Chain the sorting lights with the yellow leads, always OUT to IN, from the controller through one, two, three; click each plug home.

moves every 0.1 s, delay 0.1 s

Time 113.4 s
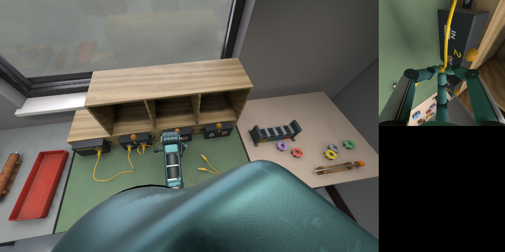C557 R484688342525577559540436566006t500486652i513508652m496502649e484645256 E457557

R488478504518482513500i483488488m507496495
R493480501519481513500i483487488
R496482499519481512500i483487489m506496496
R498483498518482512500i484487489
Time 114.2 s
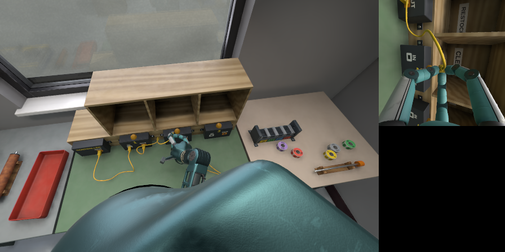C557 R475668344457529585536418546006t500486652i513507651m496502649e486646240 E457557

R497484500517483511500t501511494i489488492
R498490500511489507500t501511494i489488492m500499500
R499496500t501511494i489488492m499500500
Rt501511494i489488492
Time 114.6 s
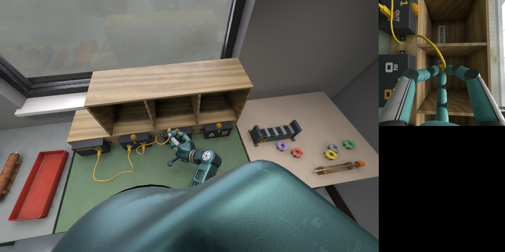C557 R473662344439506579539415536006t500486652i513507651m496502649e487646245 E457557

Rt501511494i489488492m499500501
Rt501511494i489488492
Rt501511494i489488492
Rt501511494i489488492
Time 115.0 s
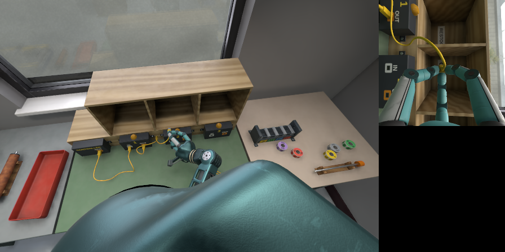C557 R473662344438505578539415536007t500486651i513507651m494503650e488646245 E457557

R500502500t501511494i489487491
R500507500t501512494i489487491e500507500
R500514500t501512494i489487492e500515500
R500519500t501512494i489487492e500520500
R500523500t501512494i489487492e500521500
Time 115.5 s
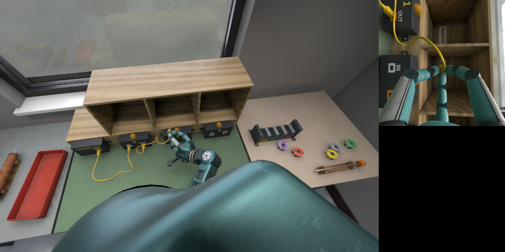C557 R473662344438505578539415536007t500486651i513507651m494503650e488647245 E457557

R500527500t501512494i489487492e500521500
R500524500t501512494i489487492e500521500
R500521500t501512494i489487492e500521500
R500520500t501512494i489487492e500521500
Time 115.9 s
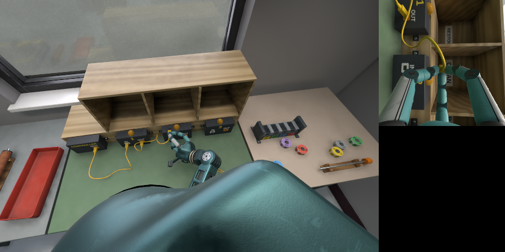C557 R473664344438505578539415536007t500486651i513507651m494503650e488646245 E457557

R500520500t501512494i489487492e500521500
R500520500t501512494i489487492e500521500
R500521500t501512494i489487492e500521500
R500520500t501512494i489487492e500521500
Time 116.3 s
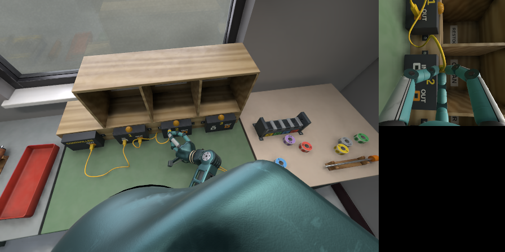C557 R473664344438505578539415536007t500486651i513507651m494503650e488646245 E457557

R500520500t501512494i489487492e500521500
R500520500t501512494i489487492e500521500
R500522500t501512494i489487492e500521500
R500521500t501512494i489487492e500521500
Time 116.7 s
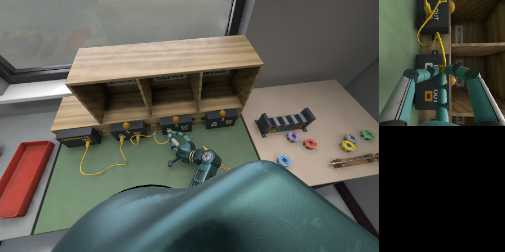C557 R473663344438505578539415536007t500486651i513507651m494503650e488648245 E457557

R500518500t501512494i489487492e500521500
R500512500t501512494i489487492e500519500
R500506500t501512494i489487492e500511500
R500501500t501512494i489487492
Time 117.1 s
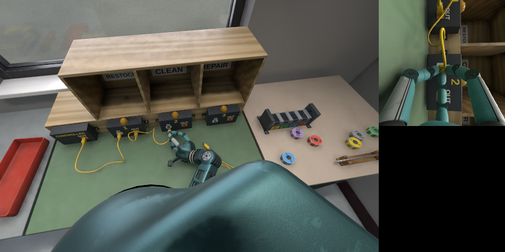C557 R473662344438505578539415536007t500486651i513507651m494503650e488646245 E457557

Rt501512494i489487492
Rt501512494i489487492
Rt501512494i489487492
Rt501512494i489487492
R499501503500497500500t501512494i489487492
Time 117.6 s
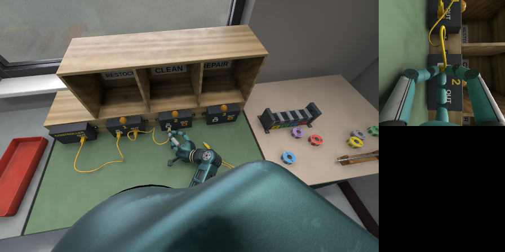C557 R473662344438505578539415536007t500486651i513507651m494503650e488646245 E457557

R498502507499494500500t501512494i489487492m499500500
R498501509499494500500t501512494i489487492m499500500
R499501508t501512494i489487492
R499501506500499500500t501512494i489487492m500499500
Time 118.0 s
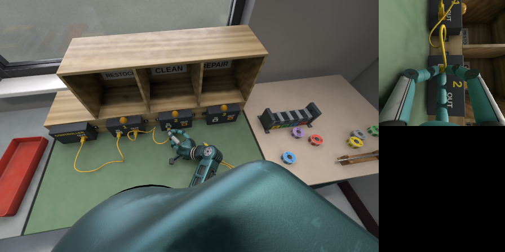C557 R472662346433506574536415539007t500486651i513507651m494503650e490646250 E457557

R499500505t501512494i489487492m500499500
R499500504t501512494i489487492m500499500
Rt501513493i487486491m502498499
R500500503t501515492i486485489m504497498
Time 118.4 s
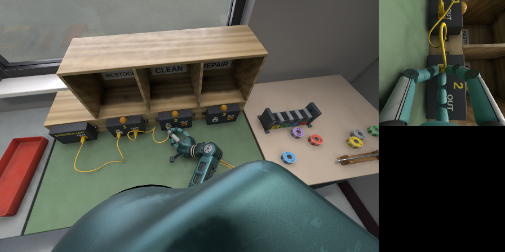C557 R472662348433506574536415539007t500486651i513507651m494504650e491646253 E457557

Rt501516491i484484488m506496497
Rt501515492i484484488m505496497
Rt501517490i483483486m507495495
R498501502498507499500t501526483i473478476m517489486
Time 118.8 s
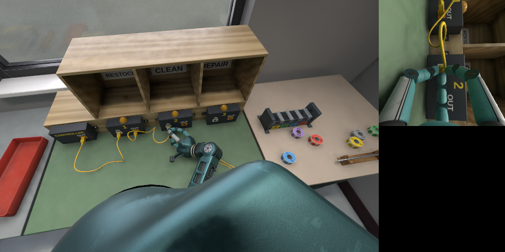C557 R472662348433506574536415539007t500486651i513507651m495503650e491646252 E457557

R497503503495515499500t501529480i469476471m522487482
R496502504496515499500t501529480i469476471m521487483
R496501505498509499500t501529480i469476471m519488485
R497502506t501529479i470476472m518489485
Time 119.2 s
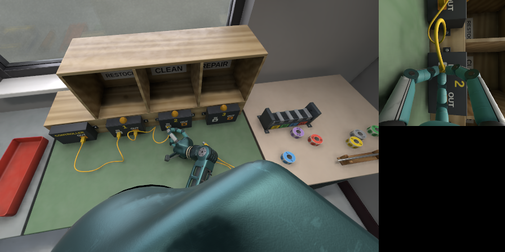C557 R472663349444510583541417537004t500487651i512507650m497502648e488646247 E457557

R498502506499501500500t501528480i470476472m518489486
Rt501528481i470476472m517489486
Rt502528481i470476472m517490487
Rt502528481i470475472m516490487
